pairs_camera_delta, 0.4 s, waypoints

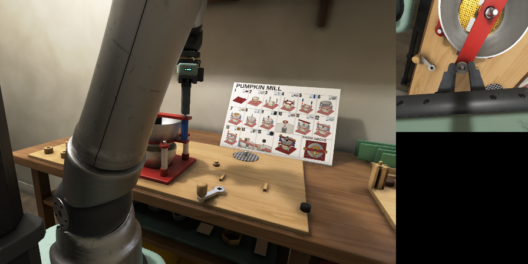R -35 -64 626, -4 96 26, -12 -27 96, 21. Base. Camera 1117, 5 -96 -26

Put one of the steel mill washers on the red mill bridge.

position x=+0 y=+8 z=+2 grip=-21 | base forward=+0 left=+0 turn_left=+0.0
